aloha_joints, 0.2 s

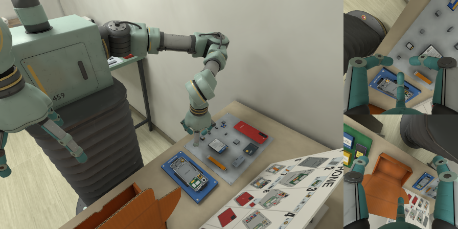R joints 151 27 -126 131 -66 71 145, 312 -120 299, 0 0 -100, 0 100 0, 142, tips 0 -82 147, 71 41 147, -71 41 147. L joints 71 60 -83 126 -139 114 98, 366 298 50, -6 8 -100, 35 93 5, 38, tips 0 28 133, 23 -13 133, -23 -13 133. Torso joints 398. Base. Camera 684 -86 608, -57 48 -66, 67 75 -4
[1.242, 1.056, -1.457, 2.205, -2.433, 1.984, 1.704, 0.26, 0.000, 0.028, 0.133, 0.023, -0.013, 0.133, -0.023, -0.013, 0.133, 2.629, 0.464, -2.197, 2.291, -1.147, 1.241, 2.534, 1.00, 0.000, -0.082, 0.147, 0.071, 0.041, 0.147, -0.071, 0.041, 0.147, 0.398, 0.000, 0.000, 0.000]

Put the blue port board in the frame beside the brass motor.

[1.215, 1.234, -1.424, 2.119, -2.357, 1.847, 1.496, 0.23, 0.000, 0.026, 0.132, 0.020, -0.012, 0.132, -0.021, -0.012, 0.133, 2.628, 0.464, -2.198, 2.290, -1.148, 1.241, 2.532, 1.00, 0.000, -0.082, 0.147, 0.071, 0.041, 0.147, -0.071, 0.041, 0.147, 0.398, 0.000, 0.000, 0.000]
